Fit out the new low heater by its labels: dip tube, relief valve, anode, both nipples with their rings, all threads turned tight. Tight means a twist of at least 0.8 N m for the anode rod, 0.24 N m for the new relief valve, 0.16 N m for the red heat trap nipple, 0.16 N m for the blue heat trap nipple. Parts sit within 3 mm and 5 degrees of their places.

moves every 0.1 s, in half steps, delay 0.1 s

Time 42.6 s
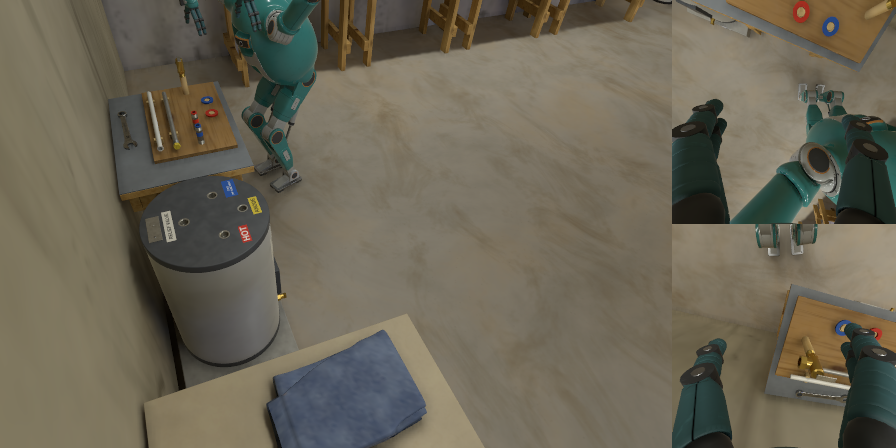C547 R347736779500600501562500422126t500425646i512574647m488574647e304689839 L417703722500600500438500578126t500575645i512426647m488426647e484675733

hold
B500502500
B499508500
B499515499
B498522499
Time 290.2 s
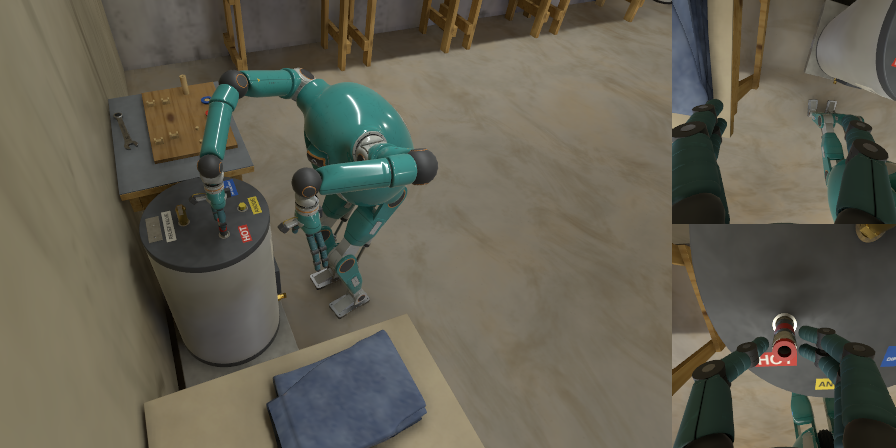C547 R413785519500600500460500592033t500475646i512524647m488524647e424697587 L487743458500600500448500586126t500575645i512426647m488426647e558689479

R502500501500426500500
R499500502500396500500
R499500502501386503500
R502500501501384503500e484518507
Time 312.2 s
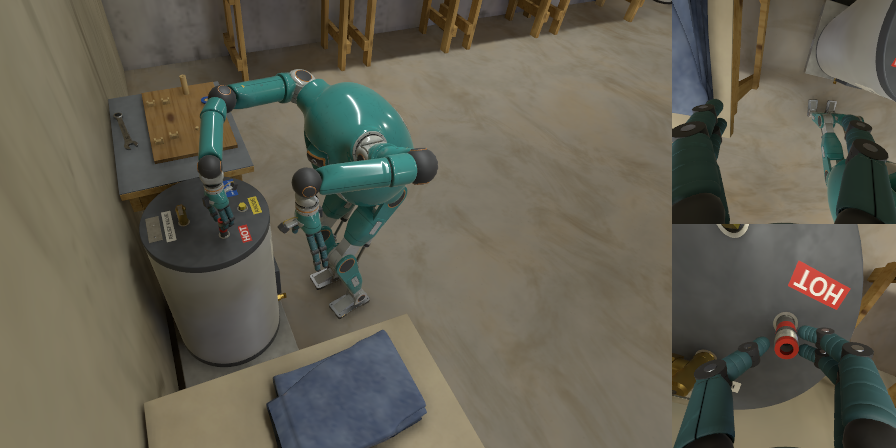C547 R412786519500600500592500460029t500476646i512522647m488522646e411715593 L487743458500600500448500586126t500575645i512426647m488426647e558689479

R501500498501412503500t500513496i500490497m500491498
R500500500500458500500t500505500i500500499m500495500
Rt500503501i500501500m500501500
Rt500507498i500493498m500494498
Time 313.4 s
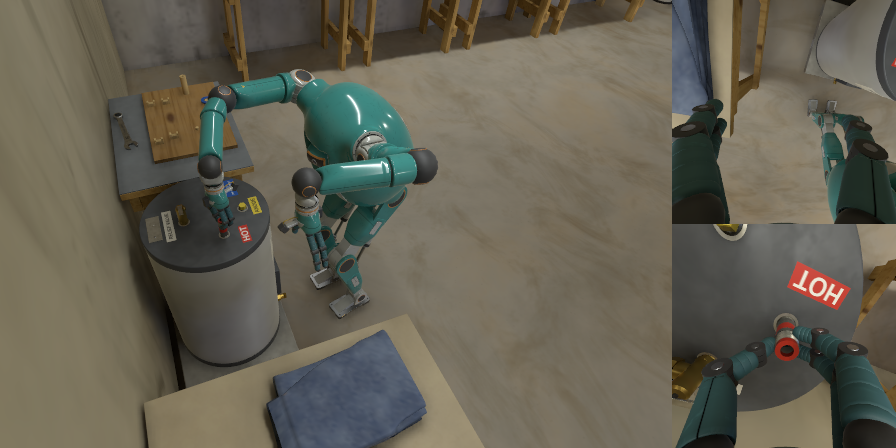C547 R412786519500600500549500413016t500484644i512517645m488517646e411713593 L487743458500600500448500586126t500575645i512426647m488426647e558689479

R501498498500608500500t500526486i500478491m500478491
R501500498500610500500
R501498498498610499500t500527485e505484498
R499498497498608499500
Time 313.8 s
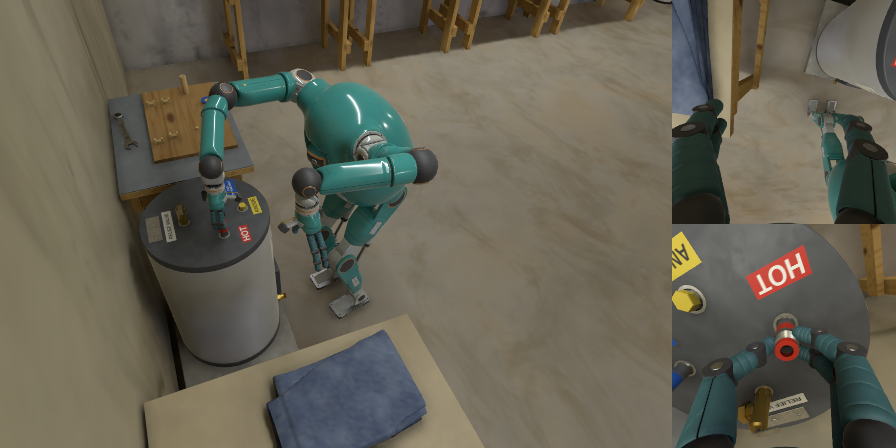C547 R413786519500600500468500405015t500484644i512517645m488517646e413710592 L487743458500600500448500586126t500575645i512426647m488426647e558688479

R499498497500608500500e510486497
R498498499500610500500
R497498501500608500500e510482497
R496500505500610500500m500476490
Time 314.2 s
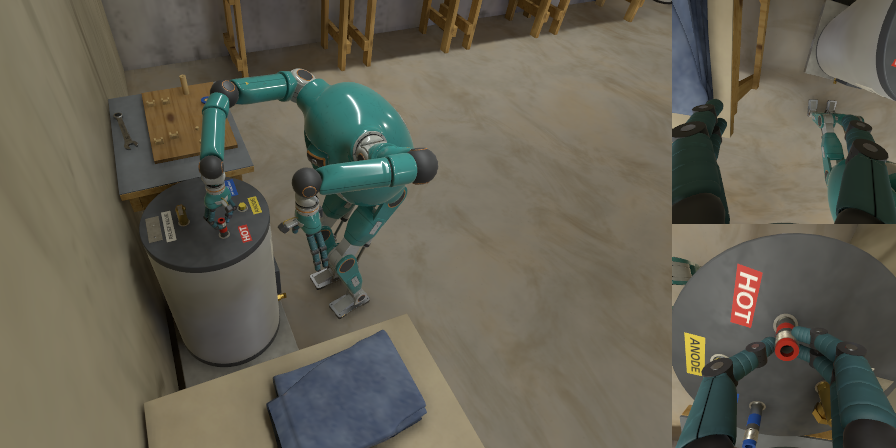C547 R414786519500600500414500448015t500484644i512515645m488518646e415707591 L487743458500600500448500586126t500575645i512426647m488426647e559689479

R498500506500612500500e510480496
R496500509500612500500i500482493m500475489
R497500512503612499500t500526486i500485493m500473488e513480494
R500500515503586497500i500486493m500474489
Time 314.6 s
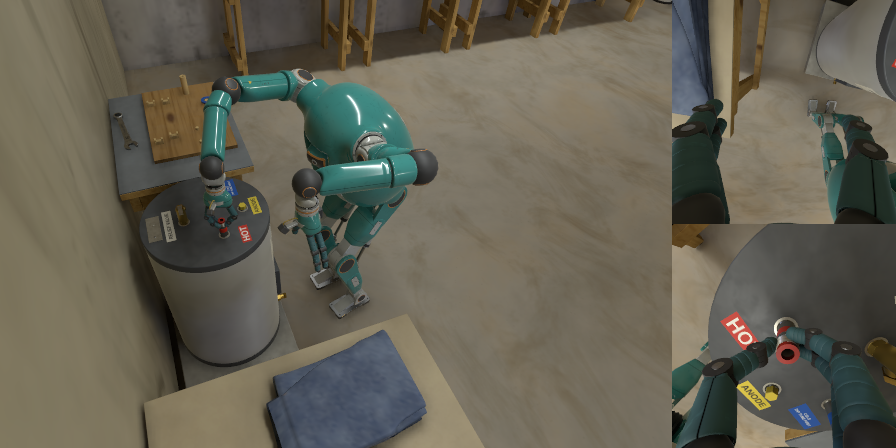C547 R413786517500600499407500538010t500486643i512506643m488521647e417703589 L487744457500600500448500586126t500575645i512426647m488426647e558689479

R504500517503542499500
R506498517503512499500t500524487i500492495m500474489
hold
hold
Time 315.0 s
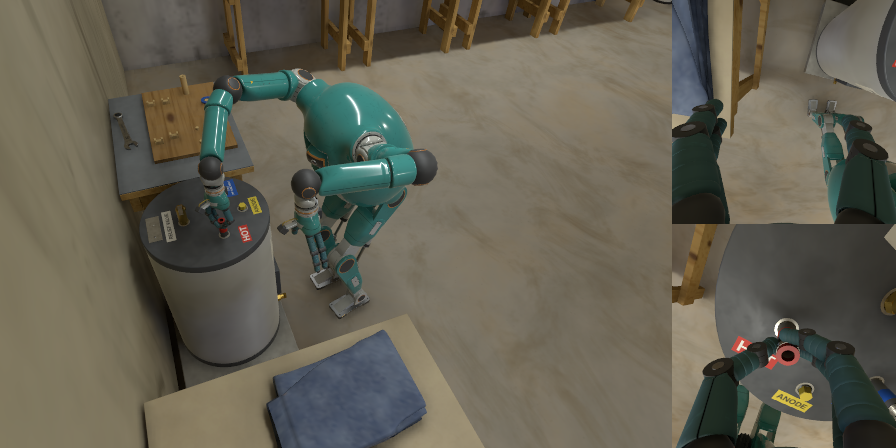C547 R413786517500600499416501554009t500486643i512504642m488521647e418703589 L487744457500600500448500586126t500575645i512426647m488426647e558689479

Rt500512495i500497498m500487496
Rt500499500i500500499m500499500
Rt500498500i500502500m500501500
Rt500498500i500503500m500502500
Rt500498500i500504500m500504500
Rt500492501i500516502m500507500
